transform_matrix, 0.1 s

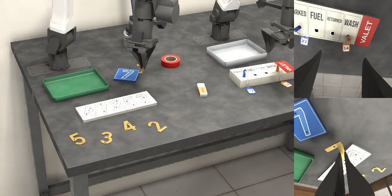R 284 -99 925, 18 -17 -97, 67 75 -1, 7. L 397 294 963, 6 3 -100, 7 100 4, 75. Camera 1457 -604 1599, -78 34 -52, 40 92 1
right matrix: -0.724 0.666 0.178 0.284 0.645 0.746 -0.169 -0.099 -0.246 -0.007 -0.969 0.925; gripper: 0.007
left matrix: -0.996 0.070 0.061 0.397 0.072 0.997 0.032 0.294 -0.058 0.036 -0.998 0.963; gripper: 0.075

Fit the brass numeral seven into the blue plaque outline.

right matrix: -0.663 0.733 0.153 0.248 0.708 0.680 -0.193 -0.109 -0.246 -0.019 -0.969 0.913; gripper: 0.000
